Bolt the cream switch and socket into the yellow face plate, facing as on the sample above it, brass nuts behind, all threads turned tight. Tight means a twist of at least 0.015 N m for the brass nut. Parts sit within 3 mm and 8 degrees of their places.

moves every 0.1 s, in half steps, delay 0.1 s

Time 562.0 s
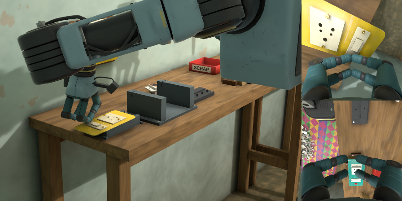C518 R565572621500600500421500561014t519485609i519515609m481515609r481485610e637519590 L456602520492599507469504405000t519506609i519494609m481495608r481505608e461539443

Li500516485
Lt500489491i500517485
Lt500489490m500515486
L505502502i500517484r500485486
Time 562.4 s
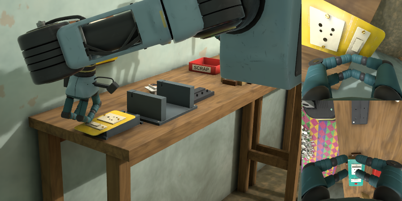C518 R565572621500600500421500561014t519485609i519515609m481515609r481485610e637519590 L456602520492599507469504405000t519506609i519494609m481495608r481505608e461539443

L506502504
L507502506
L508502508
hold
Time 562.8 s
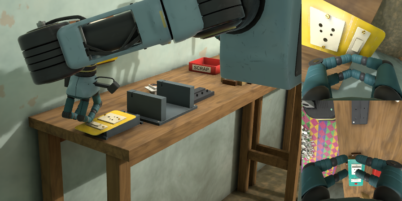C518 R565572621500600500421500561014t519485609i519515609m481515609r481485610e637519590 L457602520492599507469504405000t519506609i519494609m481495608r481505608e461539444

hold
hold
hold
L508502509501526502500
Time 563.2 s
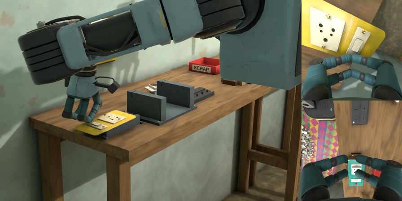C518 R565572621500600500421500561014t519485609i519515609m481515609r481485610e637519590 L457602520492599507469504405000t519506609i519494609m481495608r481505608e461539444

L511502515501554502500
L514502518503576501500
L514502518503584503500
L516502517503586503500
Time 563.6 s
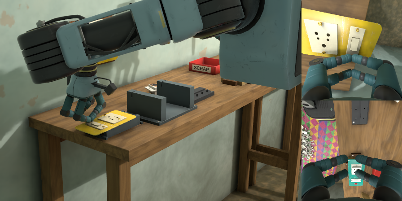C518 R565572621500600500421500561014t519485609i519515609m481515609r481485610e637519590 L457602522494599510439504421000t519506609i519494609m481495608r481505608e461538444

L517502514503584503500
L515502513503562501500
hold
hold
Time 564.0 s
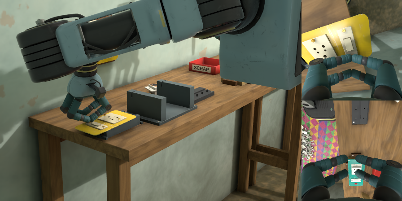C518 R565572621500600500421500561014t519485609i519515609m481515609r481485610e637519590 L459602523497599513415504448000t519506609i519494609m481495608r481505608e461538444

hold
L507502506
hold
L509502505500506500500
L514502507503544497500e497492479
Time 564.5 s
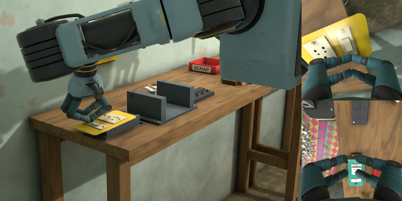C518 R565572621500600500421500561014t519485609i519515609m481515609r481485610e637519590 L459602523498599513413505451000t519506609i519494609m481495608r481505608e461538443

L521502508506588493500e497490477
L527502506507624490500
L529502502505644491500
L530502498504652494500
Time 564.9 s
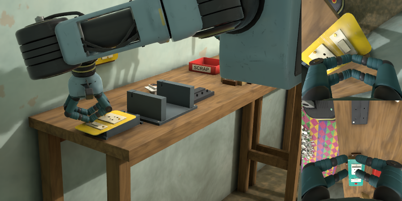C518 R565572621500600500421500561014t519485609i519515609m481515609r481485610e637518590 L462602524510599513401509505000t519506609i519494609m481495608r481505608e460536444

L530502493504656498500
L527502488505658502500
L524502485507658506500
L521502482510652509500
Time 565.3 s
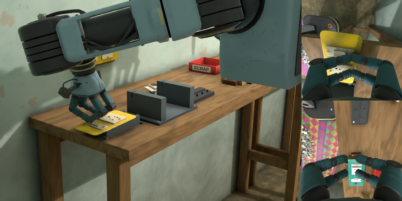C518 R565572621500600500421500561014t519485609i519515609m481515609r481485610e637518590 L465602522517599505431508572000t519506609i519494609m481495608r481505608e460536447

L516502482514646507500
L512502484516636506500
L509504485515626504500
L505504487512616501500
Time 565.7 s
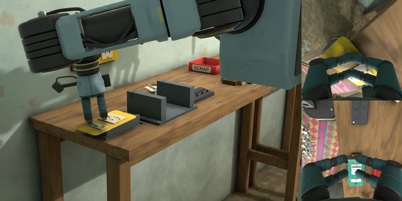C518 R565572621500600500421500561014t519485609i519515609m481515609r481485610e637518590 L467602518513599500511499599000t519506609i519494609m481495608r481505608e460535446

L501502488507608501500
L500502491505602502500
L499502492503600503500e495484485
L497502493503594501500e496488482
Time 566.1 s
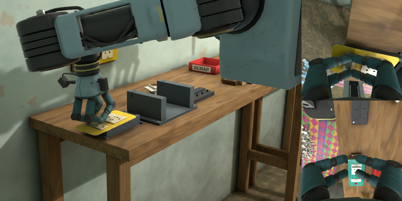C518 R565572621500600500421500561014t519485609i519515609m481515609r481485610e637518590 L466602516511599497557496582000t519506609i519494609m481495608r481505608e460534446

L498502495503586501500e496490482
L499502498502562499500
hold
hold
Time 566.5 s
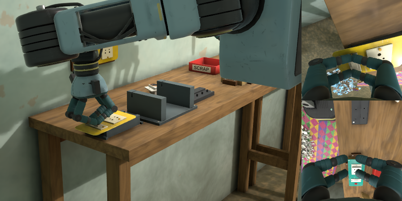C518 R565572621500600500421500561014t519485609i519515609m481515609r481485610e637519590 L464602514509599494587495550000t519505609i519493609m481495608r481505608e459532446

hold
hold
hold
L505502502
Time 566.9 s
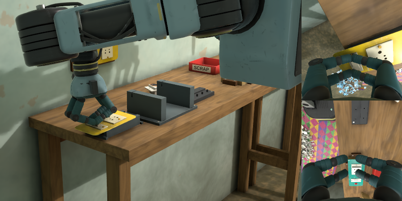C518 R565572621500600500421500561014t519485609i519515609m481515609r481485610e637519590 L464602514509599493588495548000t519505609i519493609m481495608r481505608e459532446

L504500500
hold
L504500500
hold
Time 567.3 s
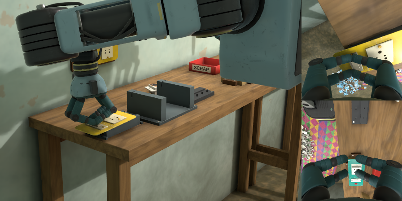C518 R565572622500600500421500561014t519485609i519515609m481515609r481485610e637519590 L464602514509599493588495548000t519506609i519494609m481495608r481505608e459532446

hold
hold
Lt500494495i500510492m500509493r500492493
Lt500499500i500499500m500500499r500501500
Lt500502500i500498500m500498500r500502500
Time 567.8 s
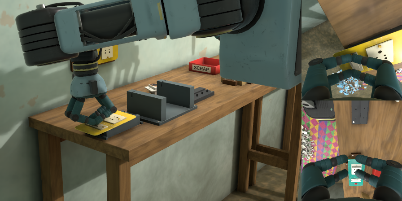C518 R565572621500600500421500561014t519485609i519515609m481515609r481485610e637519590 L464602514509599493588495547000t519506609i519493609m481494608r481506608e459532446

Lt500505500i500495500m500496500r500504500
Lt500508500i500493500m500493500r500507500
Lm500493500
Li500496500
